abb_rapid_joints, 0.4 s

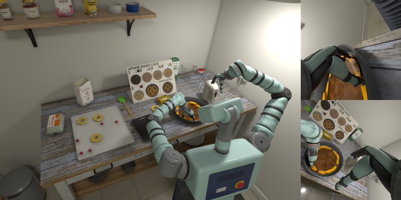R joints 138 81 -76 108 -118 114 -159, 470 -200 342, 0 0 -100, 100 0 0, 81, tips 13 -10 103, 18 89 104, 3 90 105. L joints 94 24 -63 67 135 -86 -46, 530 -88 28, 13 -9 -99, 58 82 0, 49, tips 13 2 104, 13 -81 105, 6 -37 55. Torso joints 164. Base. Camera -312 472 964, 75 -23 -62, -27 -96 4
T_ROB_R: MoveAbsJ [137.7,80.9,-76.1,108.2,-117.9,113.5,-158.7], vmax, fine, tool0;
T_ROB_R: g_MoveTo 80.6;
T_ROB_R: Set_thumb [12.6,-10.4,103.3];
T_ROB_R: Set_index [17.8,89.0,104.3];
T_ROB_R: Set_middle [3.4,89.6,105.3];
T_ROB_L: MoveAbsJ [93.5,23.9,-63.0,66.7,135.2,-86.4,-46.4], vmax, fine, tool0;
T_ROB_L: g_MoveTo 48.6;
T_ROB_L: Set_thumb [13.0,2.3,104.5];
T_ROB_L: Set_index [12.9,-80.5,105.3];
T_ROB_L: Set_middle [5.7,-37.2,54.6];
Set_torso [163.7];
Set_base [0.0,0.0,0.0];

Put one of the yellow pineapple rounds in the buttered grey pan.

T_ROB_L: MoveAbsJ [94.6,24.1,-62.7,66.6,136.1,-87.3,-45.6], vmax, fine, tool0;
T_ROB_L: g_MoveTo 48.5;
T_ROB_L: Set_thumb [13.1,2.3,104.5];
T_ROB_L: Set_index [12.9,-81.8,105.2];
T_ROB_L: Set_middle [5.7,-36.7,61.8];
